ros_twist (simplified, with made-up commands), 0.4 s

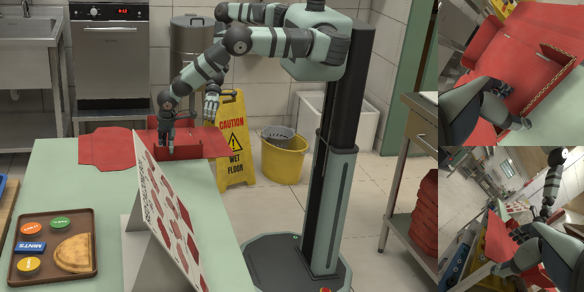R 362 -130 895, 15 46 -88, 26 84 48, 65, tips 12 0 105, 18 78 105, 3 78 105, -11 79 103. L 557 103 888, -1 34 -94, -4 94 34, 63, tips 13 0 104, 17 -75 107, 3 -76 105, -10 -76 102. Base. Camera 742 1654 1674, -20 -88 -44, -98 20 5

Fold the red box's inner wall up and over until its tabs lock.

right_twist: {linear: {x: -0.003, y: 0.063, z: -0.066}, angular: {x: 0.02, y: -0.01, z: 0.00}}
right_gripper: {position: 0.065}
right_thumb: {thumb_x: 0.000, thumb_y: 0.000, thumb_z: 0.000}
right_index: {index_x: 0.000, index_y: 0.000, index_z: 0.000}
right_middle: {middle_x: 0.000, middle_y: 0.000, middle_z: 0.000}
right_ring: {ring_x: 0.000, ring_y: 0.000, ring_z: 0.000}
left_twist: {linear: {x: 0.000, y: 0.000, z: 0.000}, angular: {x: 0.00, y: 0.00, z: 0.00}}
left_gripper: {position: 0.066}
left_thumb: {thumb_x: 0.000, thumb_y: 0.003, thumb_z: -0.001}
left_index: {index_x: 0.000, index_y: 0.000, index_z: 0.000}
left_middle: {middle_x: 0.000, middle_y: 0.000, middle_z: 0.000}
left_ring: {ring_x: 0.000, ring_y: 0.000, ring_z: 0.000}
cmd_vel: {linear: {x: 0.000, y: 0.000}, angular: {z: 0.000}}
